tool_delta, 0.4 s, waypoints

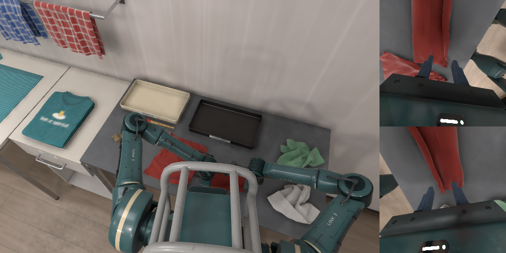R 228 1058 399, 3 100 8, 28 -8 96, 44. L 47 1059 412, 3 100 8, -27 9 -96, 44. Base. Camera 1122, -2 83 56, 100 3 0

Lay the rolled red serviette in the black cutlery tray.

R467548501509501495518 L475431502491499495517 B500500500
